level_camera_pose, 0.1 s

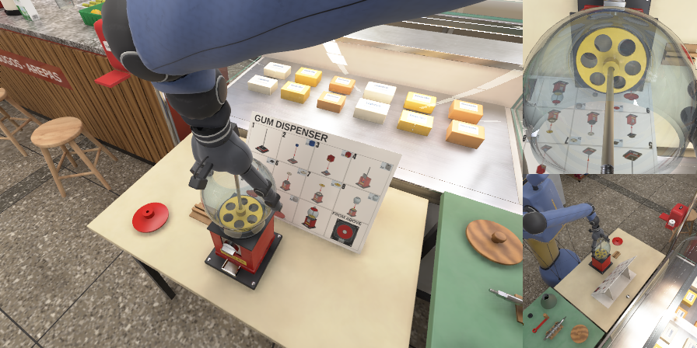R -62 431 356, 10 98 17, -88 1 47, 152, tips 0 -91 177, 15 87 179, -15 87 178. Base. Camera 709, -2 74 68, 100 2 0
R484608339510598517412501547152t500500500i500500500m500500500 B500500500

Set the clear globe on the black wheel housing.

R484609339510598517412501547141t500525507i500479505m500474506
